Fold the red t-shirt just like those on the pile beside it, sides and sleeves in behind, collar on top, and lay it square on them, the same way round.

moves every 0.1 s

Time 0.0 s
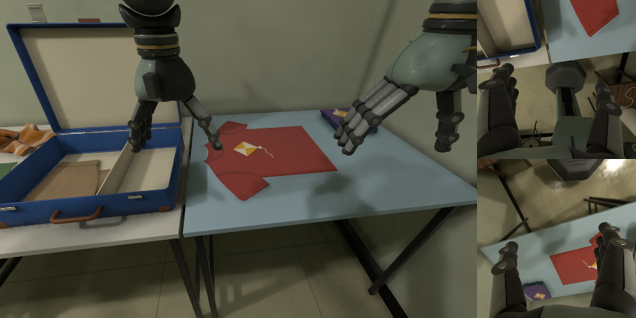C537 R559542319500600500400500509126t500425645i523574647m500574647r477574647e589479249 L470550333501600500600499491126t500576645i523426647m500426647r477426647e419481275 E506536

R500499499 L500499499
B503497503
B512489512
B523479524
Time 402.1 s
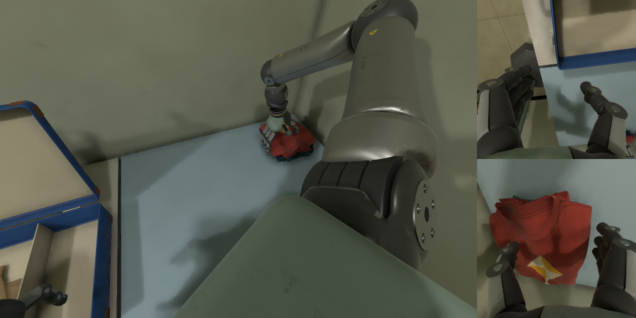C549 R543647406523597509409524465124t500428645i523570646m500570646r477570646e565532355 L412622251507600507482494598079t500550645i523453646m500453646r477453647e375523185 E451549

R508499501
R508498501
R507498501
R507499501
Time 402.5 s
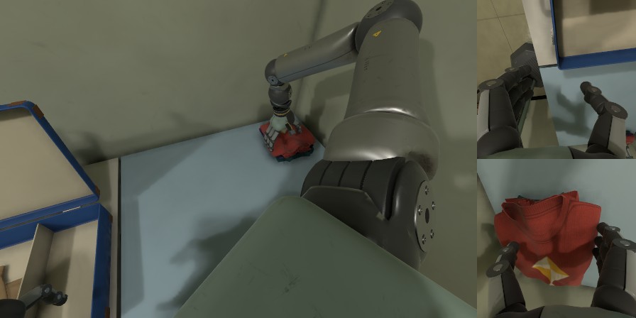C549 R546647407523597509410524465124t500428645i523570646m500570646r477570646e567532355 L412622251507600507482494598079t500550645i523453646m500453646r477453647e375523185 E451549

R507499502
R507498502
R506498501
R505499500
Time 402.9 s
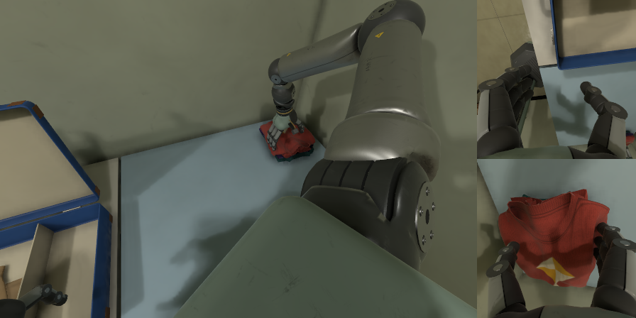C549 R549647409523597509409524465124t500428645i523570646m500570646r477570646e569533354 L412622251507600507482494598079t500550645i523453646m500453646r477453647e375523185 E451549

R505499500
hold
hold
hold
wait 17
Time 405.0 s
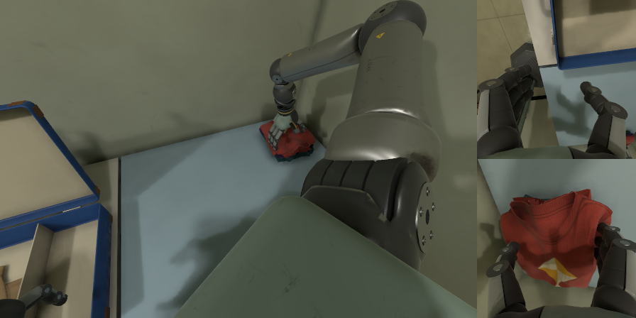C549 R550647409523597509410524465124t500428645i523570646m500570646r477570646e569533354 L412622251507600507482494598079t500550645i523453646m500453646r477453647e375523185 E451549

R502498499
R503499499
R503499500
R504499500
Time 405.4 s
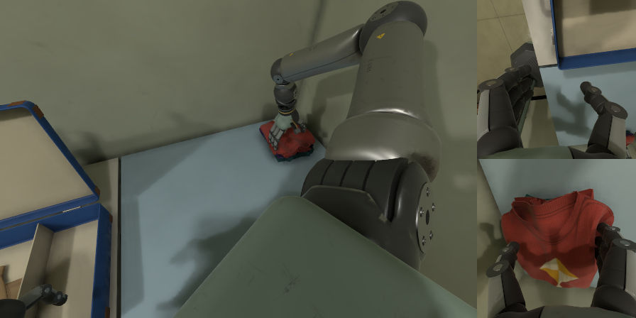C549 R551647409523597509409524465124t500428645i523570646m500570646r477571646e569533354 L412622251507600507482494598079t500550645i523453646m500453646r477453647e375523185 E451549

R504499500
R504499500
R504499500
R504499500
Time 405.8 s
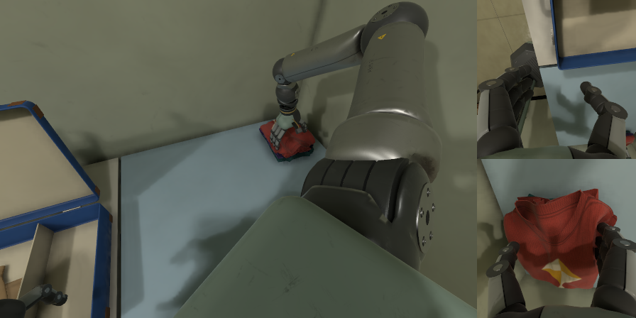C549 R552647410523597509410524465124t500428645i523570646m500570646r477571646e570533354 L412622251507600507482494598079t500550645i523453646m500453646r477453647e375523185 E451549

R502499499
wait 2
Rr500499500
hold
R500494498m500500501r500499501
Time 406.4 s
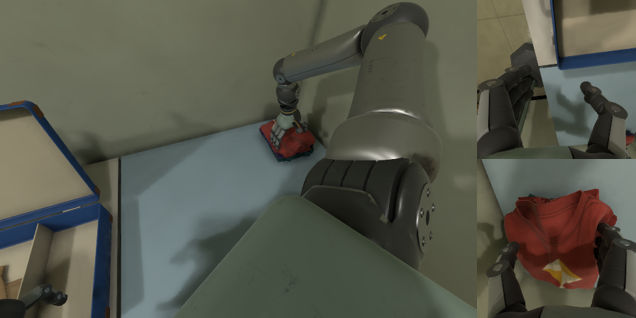C549 R552647410523597509409524465124t500428645i523570646m500570646r477570646e570533354 L412622251507600507482494598079t500550645i523453646m500453646r477453647e375523185 E451549

R499489498r500499501
R497485497
R496484497m500499500
R495484496501500500500
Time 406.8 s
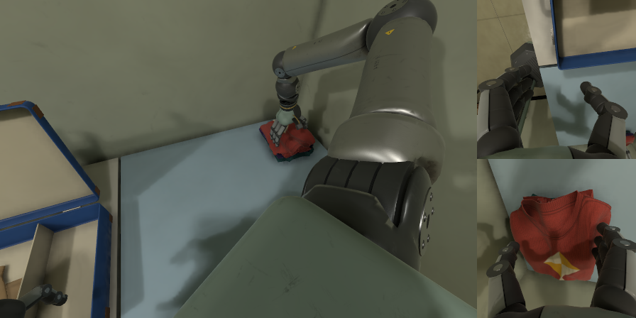C549 R551641409522597509410524465124t500428645i523570646m500570647r477570647e571531353 L412622251507600507482494598079t500550645i523453646m500453646r477453647e375523185 E451549

R494483494503500501500
R492483492504500501500r500501499
R491483490503500501500
R491484490503500501500
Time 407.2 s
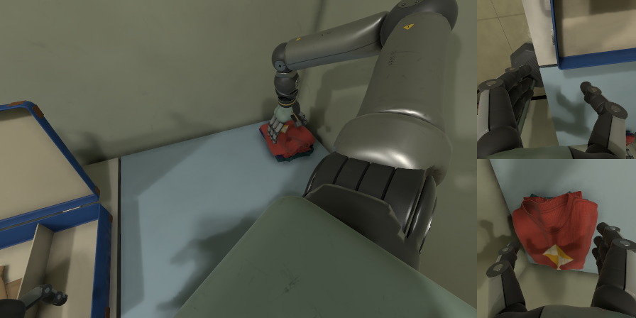C549 R547634407521597514409524466124t500428645i523570646m500570647r477570646e575528350 L412622251507600507482494598079t500550645i523453646m500453646r477453647e375523185 E451549

R490485490503500502500
R490486488503501501500
R490487487502500501500
R490487488502500501500e499488496
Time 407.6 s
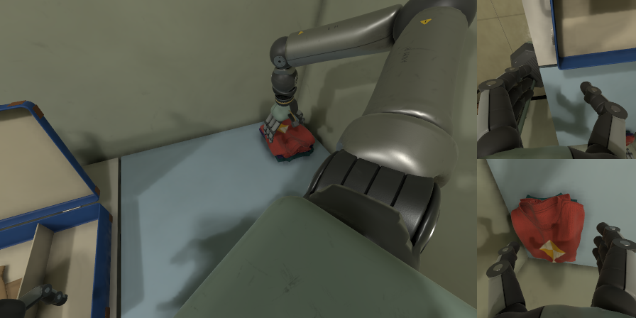C549 R542629402519597518409524467124t500428645i523570646m500570647r477570646e578526347 L412622251507600507482494598079t500550645i523453646m500453646r477453647e375523186 E451549

R491488487e495482496
R490489486502500500500e495486497
R490490486502500501500e499492497
R491491487
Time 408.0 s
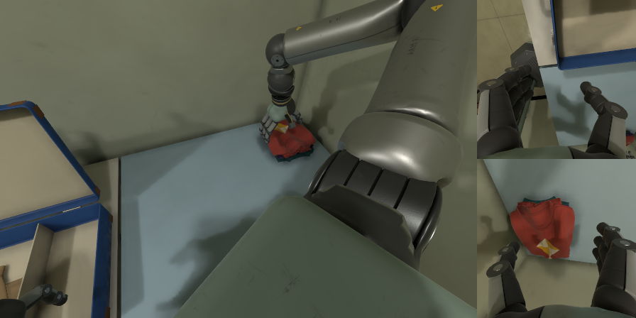C549 R538625397518596521408524468124t500428645i523570646m500570647r477570646e578520345 L412622251507600507482494598079t500550645i523453646m500453646r477453647e375523186 E451549

R492492488501500501500
R492493488
R493495489501500500500
R496497493501500500500
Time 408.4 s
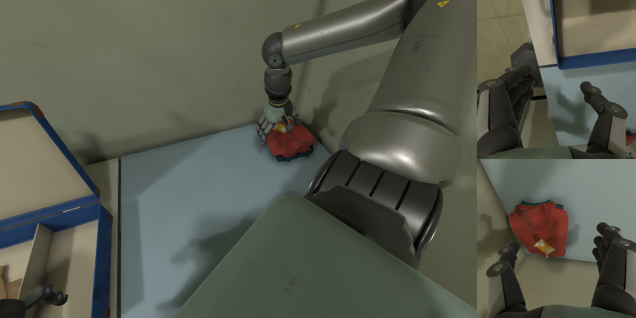C549 R535623392518596522408524468124t500428645i523570646m500570647r477570646e578518344 L412622251507600507482494598079t500550645i523453646m500453646r477453647e375523186 E451549

hold
hold
hold
hold
R504501503499500501500m500501499
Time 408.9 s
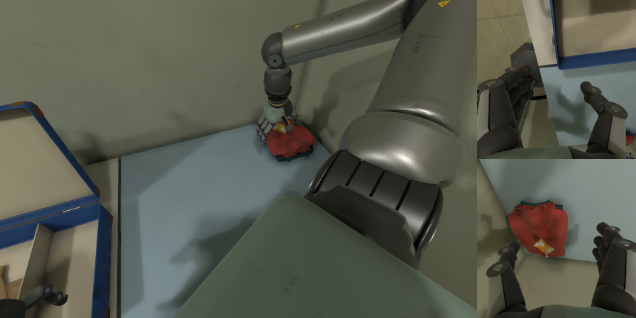C549 R535623393517596522408524468124t500428645i523570646m500570647r477571646e578518344 L412622251507600507482494598079t500550645i523453646m500453646r477453647e375523186 E451549

R509504508498500502500t500499500i500501500m500502499r500501500
R511506512498500502500m500502500
R512507513498499502500
R512509512497499502500i500501500
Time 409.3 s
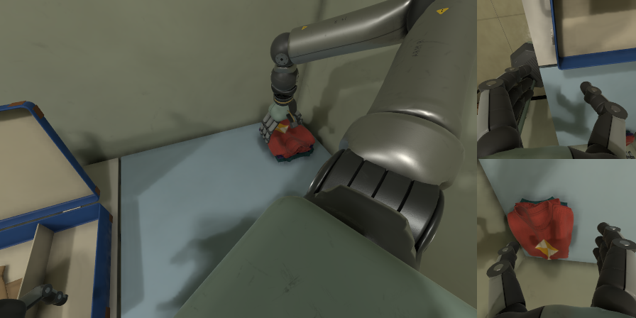C549 R539626398514597518408520467126t500427644i523572646m500572646r477572646e580521344 L412622251507600507482494598079t500550645i523453646m500453646r477453647e375523186 E451549

R511510512497500502500
R511511511497500503500t500499500m500501500r500501500
R510513510497500503500
R508514508497500503500i500501500
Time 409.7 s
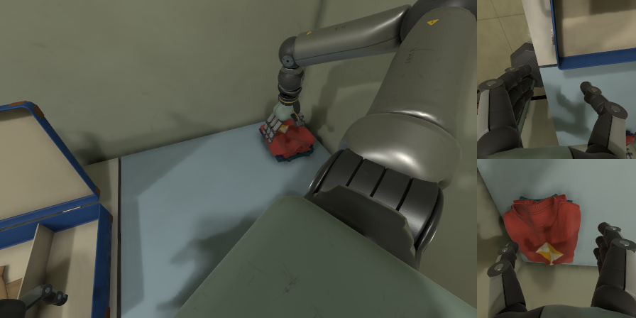C549 R543632403510599513407514466126t500426644i523572646m500573646r477573646e581526345 L412622251507600507482494598079t500550645i523453646m500453646r477453647e375523186 E451549

R507514506497499502500
R504515503497499502500t500499500i500501500m500501500r500501500
R502516501497500502500
R501517500498500501500
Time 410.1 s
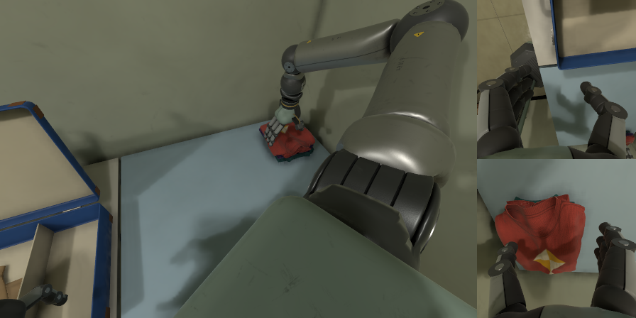C549 R545640405507599508407509465126t500425644i523574646m500574646r477574646e580531348 L412622251507600507482494598079t500550645i523453646m500453646r477453647e375523186 E451549

R501517499498500500500r500500501
R500518499498500499500t500500501
R500517499498500499500
R500516498
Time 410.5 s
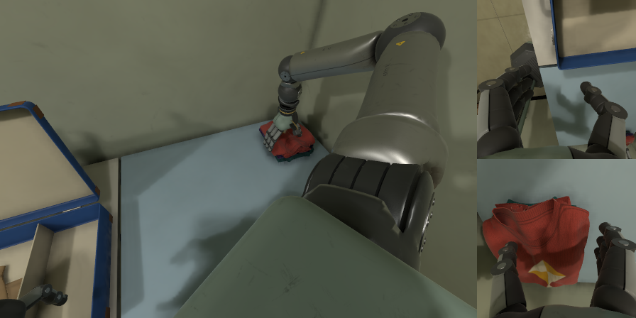C549 R545648405508600504407509464126t500424645i523574646m500574646r477574647e577536351 L412622251507600507482494598079t500550645i523453646m500453646r477453647e375523185 E451549

R500514498499500500500
R500512498
R500510499t500502500i500497501m500498501r500499500
R502505500500500500500i500498501
